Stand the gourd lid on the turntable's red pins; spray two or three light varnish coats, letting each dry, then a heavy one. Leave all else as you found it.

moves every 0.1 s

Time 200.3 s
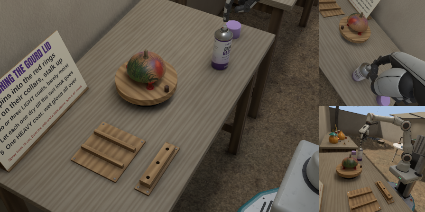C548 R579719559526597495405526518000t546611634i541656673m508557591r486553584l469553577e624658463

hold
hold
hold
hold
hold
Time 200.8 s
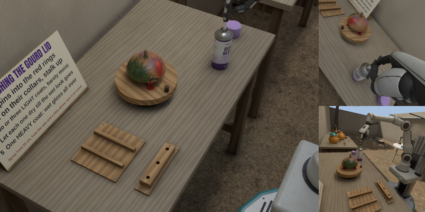C548 R579719559526597495405526518000t546611634i541656673m508557591r486553584l469553577e624658463

hold
hold
hold
hold
hold
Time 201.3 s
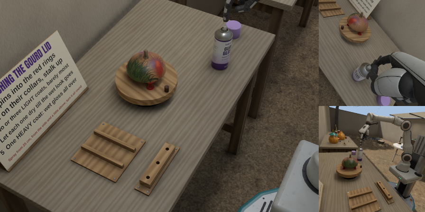C548 R579719559526597495405526518000t546611634i541656673m508557591r486553584l469553577e624658463

hold
hold
hold
hold
hold
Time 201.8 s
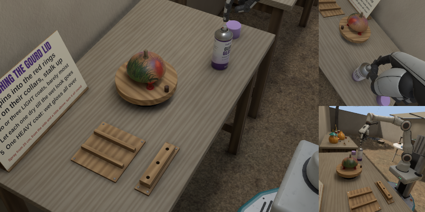C548 R579719559526597495405526518000t546611634i541656673m508557591r486553584l469553577e624658463

hold
hold
hold
hold
hold
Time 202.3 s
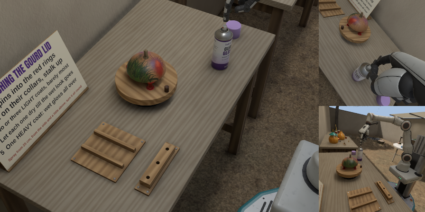C548 R579719559526597495405526518000t546611634i541656673m508557591r486553584l469553577e624658463

hold
hold
hold
hold
hold
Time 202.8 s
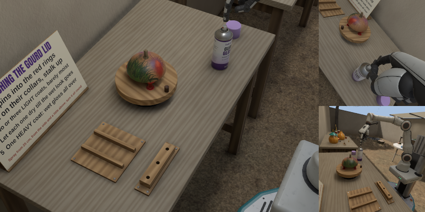C548 R579719559526597495405526518000t546611634i541656673m508557591r486553584l469553577e624658463

hold
hold
hold
hold
hold
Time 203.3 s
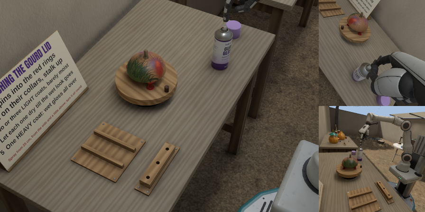C548 R579719559526597495405526518000t546611634i541656673m508557591r486553584l469553577e624658463

hold
hold
hold
hold
hold
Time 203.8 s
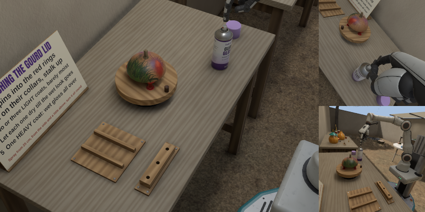C548 R579719559526597495405526518000t546611634i541656673m508557591r486553584l469553577e624658463

hold
hold
hold
hold
hold
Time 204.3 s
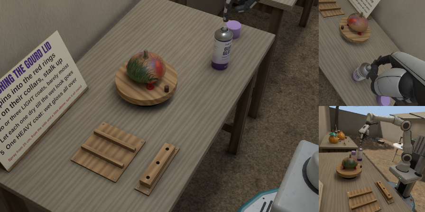C548 R579719559526597495405526518000t546611634i541656673m508557591r486553584l469553577e624658463

hold
hold
hold
hold
hold
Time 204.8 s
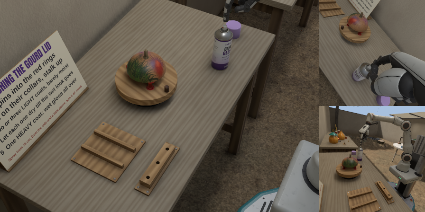C548 R579719559526597495405526518000t546611634i541656673m508557591r486553584l469553577e624658463

hold
hold
hold
hold
hold
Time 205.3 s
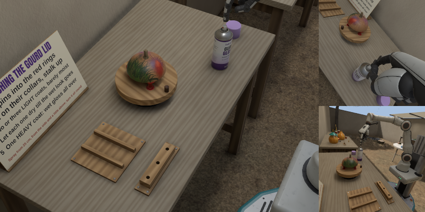C548 R579719559526597495405526518000t546611634i541656673m508557591r486553584l469553577e624658463

hold
hold
hold
hold
hold
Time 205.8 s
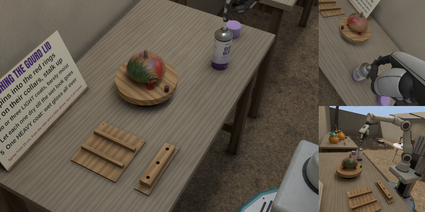C548 R579719559526597495405526518000t546611634i541656673m508557591r486553584l469553577e624658463

hold
hold
hold
hold
hold
